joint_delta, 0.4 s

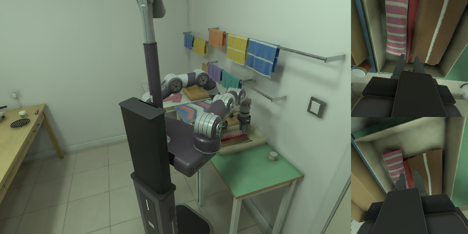R joints -9 79 6 43 -1 51 42, 614 -108 75, 2 -1 -100, -54 -84 0, 25. L joints -27 56 21 77 1 26 -6, 461 -17 69, 0 -1 -100, -54 -84 1, 26. Torso joints 785. Base. Camera -575 -631 927, 61 61 -50, 68 -73 -6

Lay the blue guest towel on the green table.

R499402528580500491501505 L493426502552500521507504 B500500500
